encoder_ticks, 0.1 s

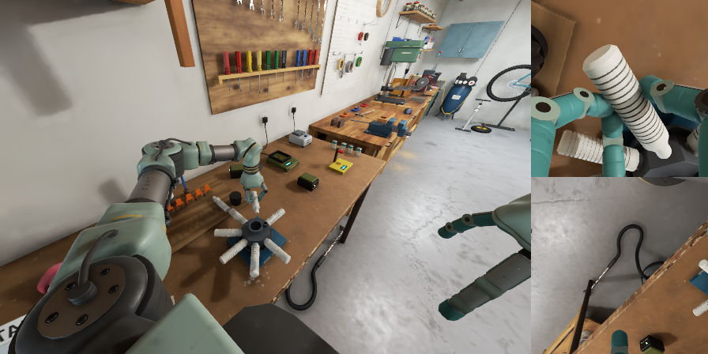R joints 110 31 -73 117 -110 133 133, 365 -115 374, 0 0 -100, 0 100 0, 142, tips 0 -82 147, 71 41 147, -71 41 147. L joints 86 60 -99 80 -117 94 -51, 512 450 89, -2 -2 -100, 74 -68 0, 17, tips 0 26 146, 5 -10 139, -5 -10 140. Torso joints 449. Base. Head 38 36. Camera 95 55 630, 64 50 -59, 61 -79 0
3301,2405,1217,3380,793,3562,3565,142,0,-82,147,71,41,147,-71,41,147,3029,2733,925,2962,721,3116,1470,17,0,26,146,5,-10,139,-5,-10,140,449,0,0,2048,2479,2458

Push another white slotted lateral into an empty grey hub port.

3301,2405,1218,3380,793,3562,3566,142,0,-82,147,71,41,147,-71,41,147,3003,2724,921,2982,723,3080,1416,16,0,-10,125,-17,10,118,17,10,118,449,0,0,2048,2478,2458
